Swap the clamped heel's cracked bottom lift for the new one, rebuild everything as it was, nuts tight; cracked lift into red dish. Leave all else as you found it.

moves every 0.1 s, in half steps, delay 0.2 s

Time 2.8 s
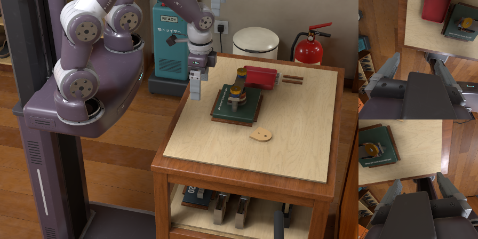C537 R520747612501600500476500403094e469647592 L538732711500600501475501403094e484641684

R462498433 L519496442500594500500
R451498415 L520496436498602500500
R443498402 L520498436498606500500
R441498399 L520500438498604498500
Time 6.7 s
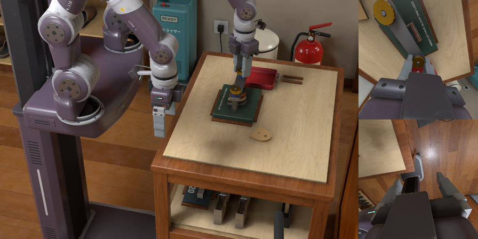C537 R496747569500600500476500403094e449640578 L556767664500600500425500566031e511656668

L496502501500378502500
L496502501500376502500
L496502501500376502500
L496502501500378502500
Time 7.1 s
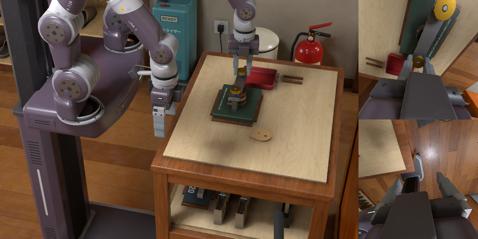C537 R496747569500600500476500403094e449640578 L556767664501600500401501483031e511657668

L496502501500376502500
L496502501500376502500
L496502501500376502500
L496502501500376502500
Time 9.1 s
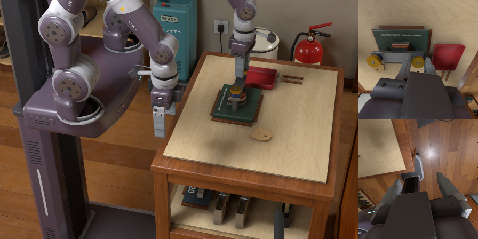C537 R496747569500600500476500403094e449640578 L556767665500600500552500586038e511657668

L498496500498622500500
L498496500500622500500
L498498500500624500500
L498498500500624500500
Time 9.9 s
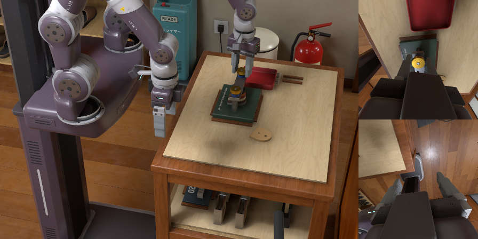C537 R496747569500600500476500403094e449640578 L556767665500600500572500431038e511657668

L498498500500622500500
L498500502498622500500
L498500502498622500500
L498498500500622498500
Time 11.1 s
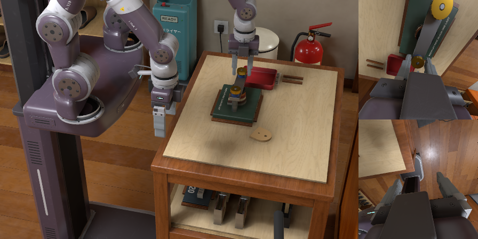C537 R496747569500600500476500403094e448640578 L556767664500600500405500531038e511657668

L498498500500570500483
L498498500500472500500
L496498501500402500500
L496498501500380500500
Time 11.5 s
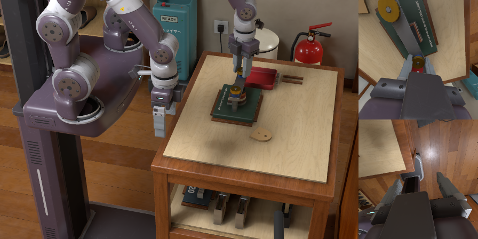C537 R496747569500600500476500403094e448640578 L556767664500600500426500567031e511657668

L496498501500376500500
L496498501500376500500
L496498501502378500500
L496498501502376502500
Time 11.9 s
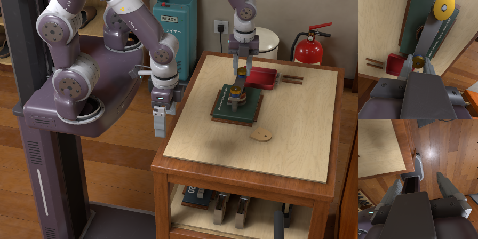C537 R496747569500600500476500403094e448640578 L556767664500600500401500485031e511657668

L496498501500376502500
L496498501500376502500
L496498501500376502500
L496498501500378502500
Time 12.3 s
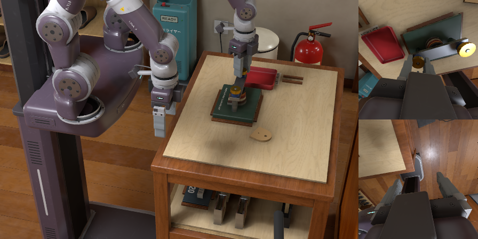C537 R496747569500600500476500403094e448640578 L556767664501600500451500413031e511657668

L496498501500378502500
L496498501500376502500
L496498501500376502500
L496498501500376502500
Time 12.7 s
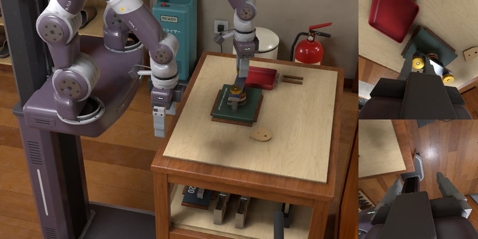C537 R496747569500600500476500403094e448640578 L556767664501600500537500407031e511657668

L496498501500378502500
L496498499500376502500
L496498499500376502500
L496498499500376502500
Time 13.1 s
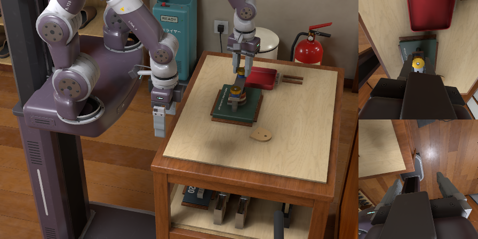C537 R496747569500600500476500403094e448640578 L556767665500600500596500471031e511657668

L496498499500378502500
L496498499500378502500
L496498499500378502500
L496498499500376502500
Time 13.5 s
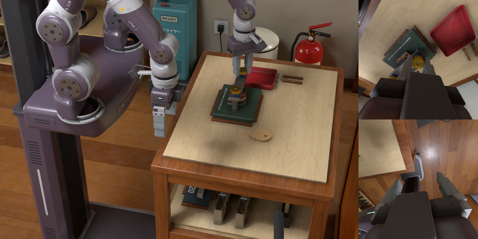C537 R496747569500600500476500403094e448640578 L556767665501600500582499557031e511657668

L496498499500404502500
L496498499500454502500
L496498499500488502500
hold
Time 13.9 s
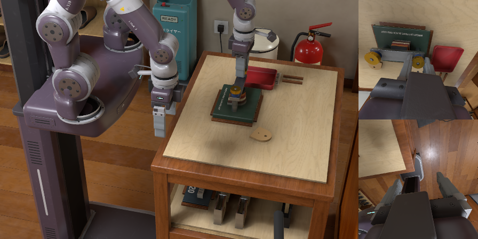C537 R496747569500600500476500403094e448640578 L556767664501600500530499595031e510657668

hold
L496498499500550502510
L496498499500600502507
L498498500498622500500
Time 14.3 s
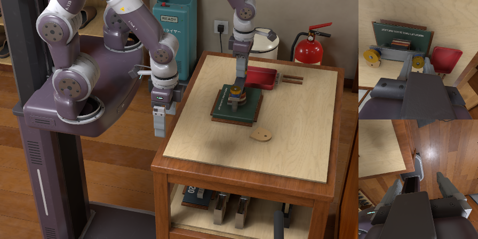C537 R496747569500600500476500403094e448640578 L556767664500600500541499591039e510657668

L500498500498622500500
L500498502500622500500
L498498502500624500500
L498498500498622500500
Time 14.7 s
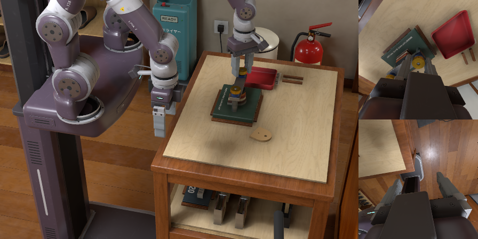C537 R496747569500600500476500403094e448640578 L556767665500600500597500525038e511657668

L498498500498622500500
L498498500500622500500
L498498500500620500500
L498498500500622500500
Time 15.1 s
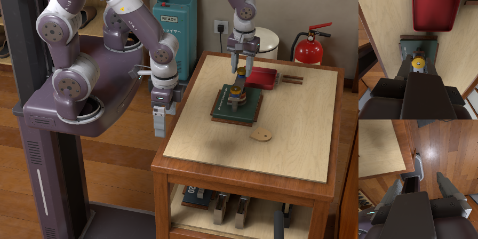C537 R496747569500600500476500403094e448640578 L556767665500600500580500439038e511657668

L498498500498620500500
L498498500498624500500
L498498502500624498500
L498498502500622498500
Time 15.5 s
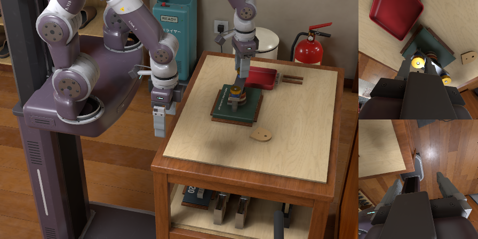C537 R496747569500600500476500403094e448640578 L556767664500600500502500400038e511657668

L498498500500620500500
L498498500500622500500
L498498500500622500500
L498498500500620500500
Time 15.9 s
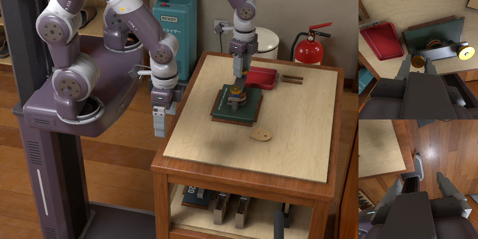C537 R496747569500600500476500403094e448640578 L556767664500600500423500437038e510657668

L498498500500620500500
L498498500498622500500
L498498500498622500500
L498498502498622498500
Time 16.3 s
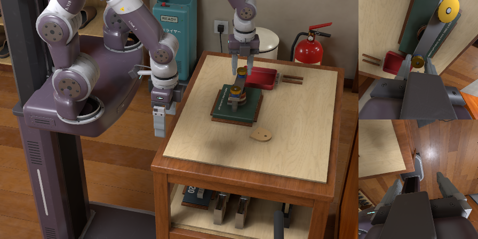C537 R496747569500600500476500403094e448640578 L556767664500600500402500521038e510657668

L498498502500606498483
L498498500500524500500
L496498501500434500500
L496498501502386500500
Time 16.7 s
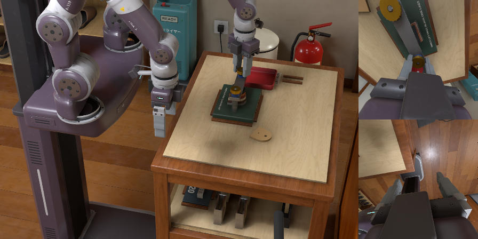C537 R496747569500600500476500403094e448640578 L556767664500600500432500573031e510657668

L496498501502376500500
L496498501500376500500
L496498501500376502500
L496498501500378502500
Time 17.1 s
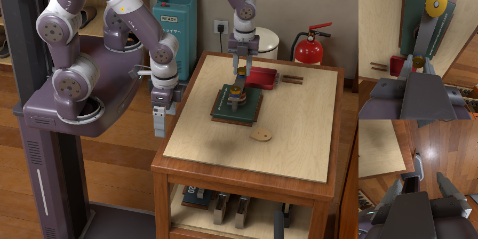C537 R496747569500600500476500403094e448640578 L556767664501600500400501507030e510657668

L496498501500378502500
L496498501500378502500
L496498501500378502500
L496498501500376502500
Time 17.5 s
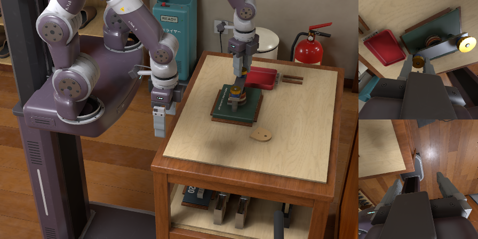C537 R496747569500600500476500403094e448640578 L556766664501600500440500420030e510657668

L496498501500376502500
L496498501500376502500
L496498501500376502500
L496498501500376502500
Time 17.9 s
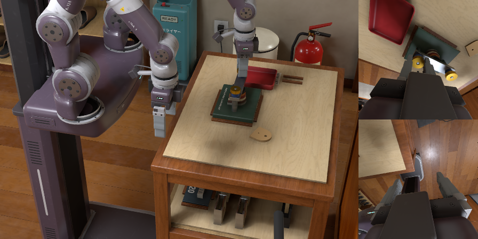C537 R496747569500600500476500403094e448640578 L556766664500600500526500404030e510657668

L496498501500378500500
L496498501500378500500
L496498501500378502500
L496498501500376500500
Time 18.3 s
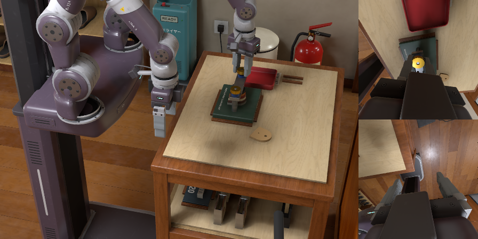C537 R496747569500600500476500403094e448640578 L556766664500600500592500461030e510657668

L496498501500378500500
L496498501500378502500
L496498501502376502500
L496498501502376502500
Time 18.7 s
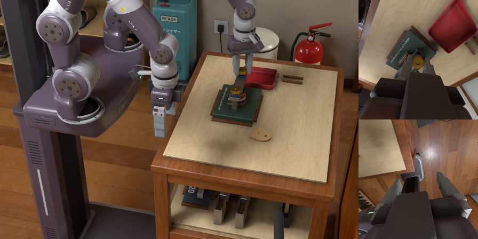C537 R496747569500600500476500403094e448640578 L556766664501600500588500547030e510657668

L496498501500394502510
L496498501500476500507
L496498501500566500500
L498498500500612500500
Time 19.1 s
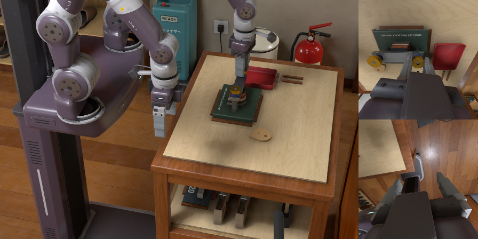C537 R496747569500600500476500403094e448640578 L556766665501600500545500589039e510657668

L498500500500620500500
Re500502500 L498500500500622500500e508496499
L498498500500624500500
L500496500500624500500
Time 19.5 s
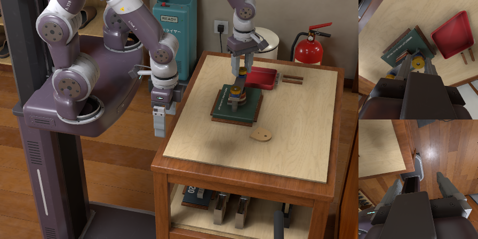C537 R496747569500600500476500403094e448640578 L556767665500600500597500525037e510657668

L498498500500622500500
L498498500498622500500
L498498500498622500500
L498498500500620500500
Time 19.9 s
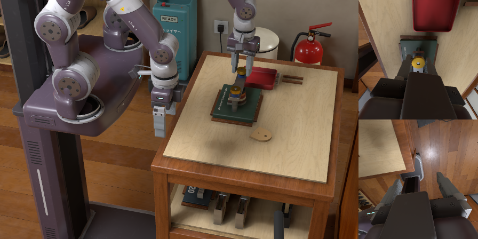C537 R496747569500600500476500403094e448640578 L556766664500600500579500439037e510657668

L498498502500622500500
L498498500500622500500
L498498500500622500500
L498498500500622500500
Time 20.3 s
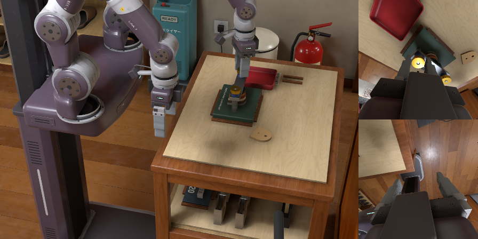C537 R496747569500600500476500403094e448640578 L556766665500600500502500400037e510657668

L498498500500622500500
L498498500498624498500
L498498500498622498500
L498498502500622500500
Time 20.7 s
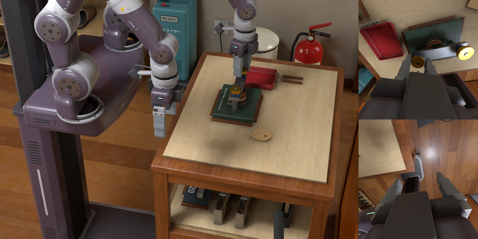C537 R496747569500600500476500403094e448640578 L556766664500600500423500436037e510657668

L498498502500624500500
L498498500500624500500
L498498500500622498500
L498498500498622498500
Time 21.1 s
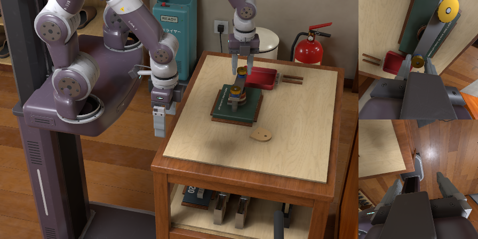C537 R496747569500600500476500403094e448640578 L556766665500600500402500521037e510657668

L498498500498614500500
L498498500500574500500
hold
hold
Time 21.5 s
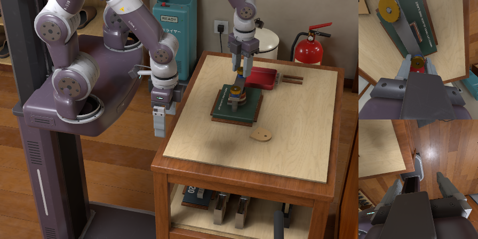C537 R496747569500600500476500403094e448640578 L556766664500600500443500582037e510657668

hold
L498498502500450500483
L498498502500400500500
L498498502500380500500
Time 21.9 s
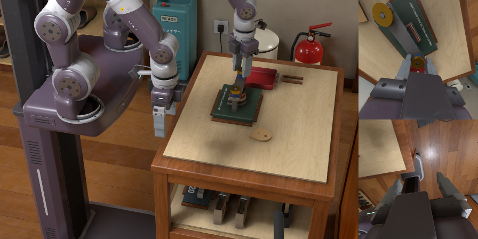C537 R496747569500600500476500403094e448640578 L556766664500600500434500575030e510657668

L498498502502376500500
L498498502502378500500
L496498501500376500500
L496498501500378502500
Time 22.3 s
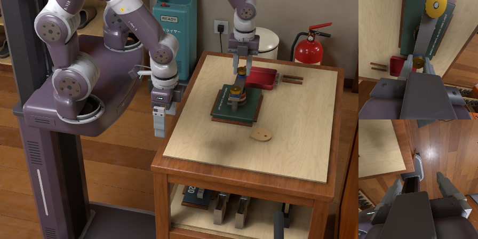C537 R496747569500600500476500403094e448640578 L556766664500600500400500495030e510657668

L496498501500378502500
L496498501500378500500
L496498501500378502500
L496498501500378502500
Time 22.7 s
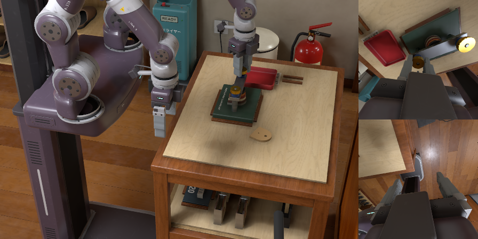C537 R496747569500600500476500403094e448640578 L556766664501600500441500419030e510657668

L494498501500376502500
L494498501500378502500
L494498501500378502500
L494498501500376502500
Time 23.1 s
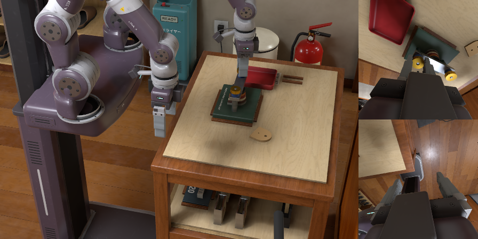C537 R496747569500600500476500403094e448640578 L556766665501600500526500404030e510657668

L494498499500376502500
L494498499500378502500
L494498499500378502500
L496498499500378502500
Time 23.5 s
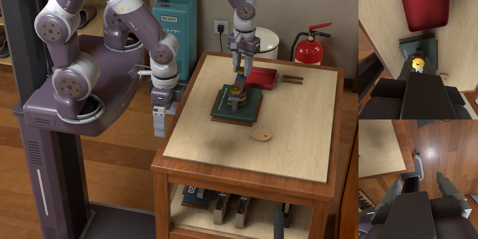C537 R496747569500600500476500403094e448640578 L556766665501600500592500461030e510657668

L496498499500378502500
L496498499500376502500
L496498499500378502500
L496498499500378502500
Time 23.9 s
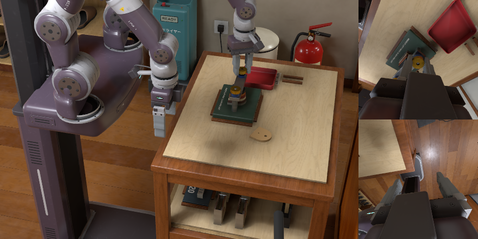C537 R496747569500600500476500403094e448640578 L556766665500600500588499548030e510657668

L498498500500394502510
L498498500500476502508
L498498500500568500500
L498498500498614500500
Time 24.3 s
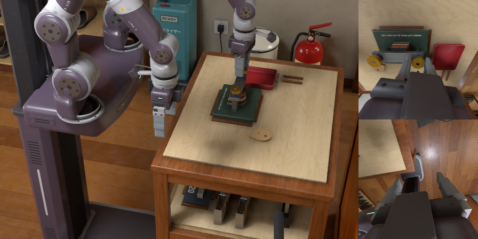C537 R496747569500600500476500403094e448640578 L556766665500600500545500589038e510657668

L498498500498624500500
L498498500500622500500
L498498500500622500500
L498498500498620500500
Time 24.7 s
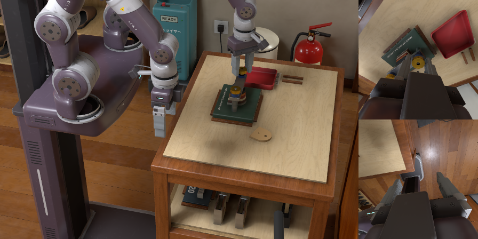C537 R496747569500600500476500403094e448640578 L556766664500600500597500524038e510657668

L498498502498624500500
L498498502500622500500
L498498500500624500500
L498498500500622500500
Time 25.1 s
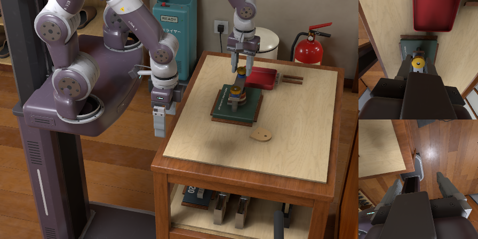C537 R496747569500600500476500403094e448640578 L556766665500600500580500440038e510657668

L498498500498622500500
L498498500498622500500
L498498500500622498500
L498498500500620498500
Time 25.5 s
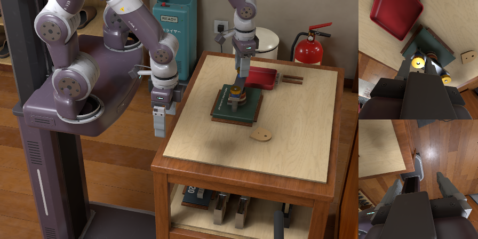C537 R496747569500600500476500403094e448640578 L556766664500600500501500400038e510657668

L498498500500624500500
L498498502500622500500
L498498502500622500500
L498498500500622500500
